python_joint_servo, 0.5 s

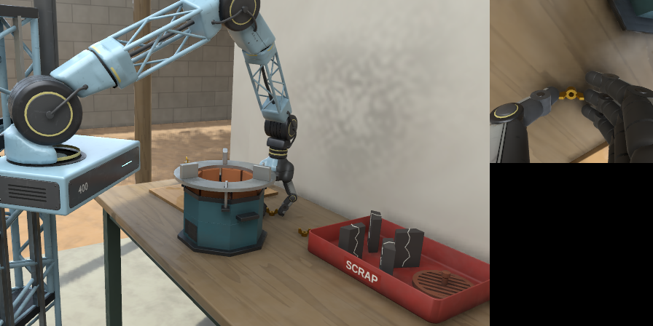R joints -41 56 19 92 -23 38 -114, 482 580 25, -4 -1 -100, -100 -7 4, 37, tips 0 -31 176, 30 29 178, 0 29 178, -30 29 178. Torso joints 481. Base. Camera 679 -915 576, -19 95 -26, 98 21 5
arm.servo_j([-0.708, 0.974, 0.324, 1.600, -0.403, 0.660, -1.982])
arm.gripper.move(0.037)
arm.move_thumb(0.000, -0.031, 0.176)
arm.move_index(0.030, 0.029, 0.178)
arm.move_middle(0.000, 0.029, 0.178)
arm.move_ring(-0.030, 0.029, 0.178)
torso.move(0.481)
base.move(0.000, 0.000, 0.000)

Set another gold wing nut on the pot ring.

arm.servo_j([-0.707, 0.976, 0.325, 1.599, -0.402, 0.660, -1.984])
arm.gripper.move(0.019)
arm.move_thumb(0.000, -0.020, 0.173)
arm.move_index(0.030, 0.023, 0.177)
arm.move_middle(0.000, 0.023, 0.176)
arm.move_ring(-0.030, 0.024, 0.177)
